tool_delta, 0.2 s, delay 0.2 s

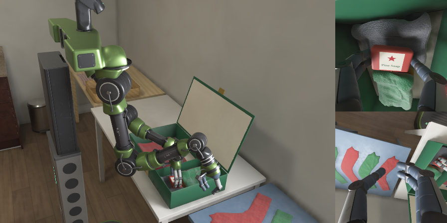R 229 907 985, 9 99 4, -73 4 69, 24, tips 0 -21 146, 12 20 147, -12 20 147. L 92 1110 1270, 3 99 -12, -26 12 96, 83, tips 0 51 146, 12 -49 147, -12 -49 146. Base. Camera 1185, 2 47 88, 100 -5 0

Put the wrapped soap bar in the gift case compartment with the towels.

R500500500500500500499t500500500i500500500m500500500 L500501508500500500485t500486500i500512500m500513500 B500500500
